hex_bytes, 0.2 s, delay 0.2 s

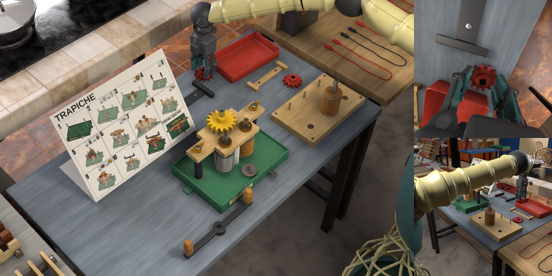R -13 1388 1550, 0 100 -1, -70 0 71, 52. Base. Camera 1407, 0 75 66, 100 0 0

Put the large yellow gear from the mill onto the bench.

8317BC751800800800889800800800
